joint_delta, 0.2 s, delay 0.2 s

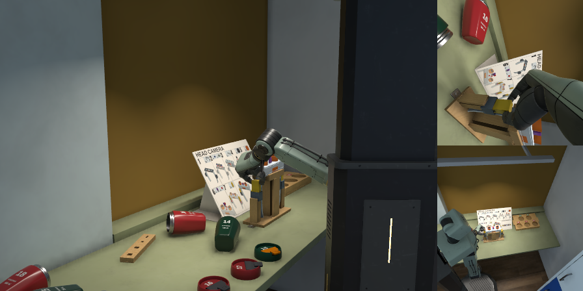R joints -63 -11 124 -38 -71 -13, 400 294 949, 60 -33 -73, 51 86 3, 12, tips 17 34 148, 21 77 150, 9 54 76, -14 51 68. Torso joints 720. Base. Camera -1144 350 1327, 99 5 -16, 5 -100 -1

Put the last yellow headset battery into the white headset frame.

R504501494507501496488t504519495i503479493m500499501r500499500 T499 B500500500
